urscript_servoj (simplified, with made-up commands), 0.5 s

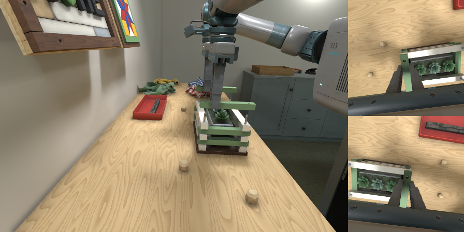R joints 109 31 -98 112 -75 86 -100, 536 -111 963, 0 0 -100, -2 -100 0, 21. L joints 109 29 -100 111 106 -84 78, 538 98 963, 0 0 -100, -2 -100 0, 21. Torso joints 609. Base. Camera 644 652 1127, 2 -94 -35, -100 -3 3
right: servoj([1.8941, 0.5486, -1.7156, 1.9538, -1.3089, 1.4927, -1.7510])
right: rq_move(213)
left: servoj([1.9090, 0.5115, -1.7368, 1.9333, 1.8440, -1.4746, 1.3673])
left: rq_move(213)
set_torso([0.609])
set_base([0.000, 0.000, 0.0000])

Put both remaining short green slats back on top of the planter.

right: servoj([1.8556, 0.5484, -1.7319, 1.9642, -1.3532, 1.4683, -1.7497])
right: rq_move(231)
left: servoj([1.8727, 0.5142, -1.7547, 1.9471, 1.8005, -1.4495, 1.3779])
left: rq_move(231)
